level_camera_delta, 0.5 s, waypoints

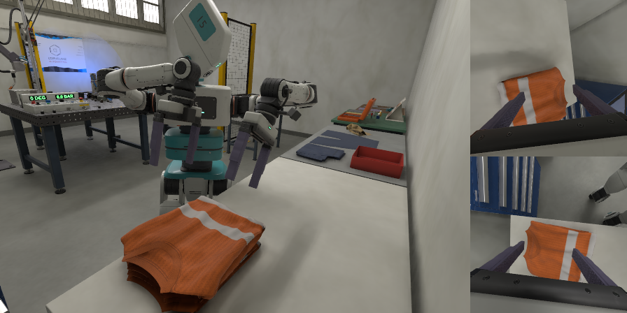R -169 262 674, -14 97 -20, 56 24 79, 126. L 35 273 586, -29 87 -41, -50 -50 -71, 125. Base. Camera 1349, 2 34 94, 100 -5 0

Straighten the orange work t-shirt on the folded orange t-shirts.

done
